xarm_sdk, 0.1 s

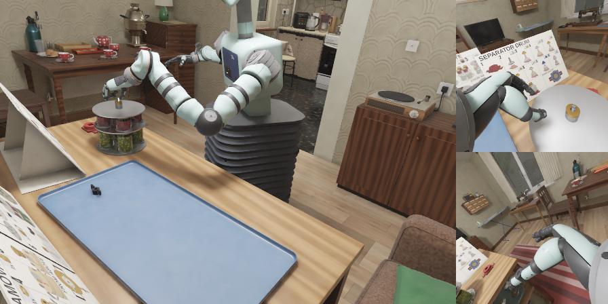R 274 -446 223, 72 63 -29, 63 -77 -11, 81, tips 13 -10 103, 18 89 104, 3 90 105. L 599 95 225, 11 -52 -85, -98 -20 0, 23, tips 13 -14 105, 13 -65 106, 5 -36 62. Base. Camera 617 1276 607, -34 -82 -45, -94 34 8
right.set_servo_cartesian([273.7, -445.7, 223.0, -159.4, -71.8, 19.5])
right.set_gripper_position(850)
right.move_thumb(12.6, -10.3, 103.3)
right.move_index(17.8, 89.0, 104.3)
right.move_middle(3.4, 89.6, 105.3)
left.set_servo_cartesian([599.0, 95.2, 224.7, -179.7, -32.1, -78.4])
left.set_gripper_position(247)
left.move_thumb(12.9, -14.4, 105.0)
left.move_index(12.7, -64.5, 105.8)
left.move_middle(5.4, -36.4, 62.4)
base.move(0.0, 0.0, 0.0)

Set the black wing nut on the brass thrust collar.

right.set_servo_cartesian([273.7, -445.9, 222.9, -159.7, -71.8, 19.8])
left.set_servo_cartesian([612.6, 142.0, 212.7, -179.9, -26.7, -75.0])
left.set_gripper_position(249)
left.move_thumb(13.0, -14.3, 105.0)
left.move_index(12.8, -64.0, 105.8)
left.move_middle(5.4, -36.4, 62.5)
